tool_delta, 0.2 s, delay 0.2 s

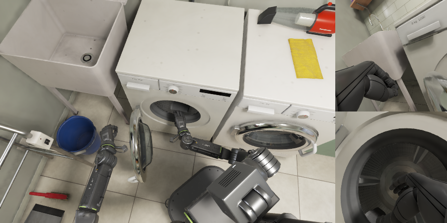R 15 1191 497, -25 76 60, -5 -62 78, 60, tips 13 3 104, 18 75 105, 3 76 105, -10 76 102, -23 77 91. L -284 941 338, 13 84 53, 42 44 -80, 0, tips 12 -35 105, 18 -43 105, 3 -41 105, -10 -42 102, -23 -44 92. Camera 1579, -3 91 42, 100 3 0

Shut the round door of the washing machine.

R462436432495508479521t500487499i500514499m500514500r500513500l500511496 L518528530506524525501t501495499i500503499m500501499r500500500l500500500
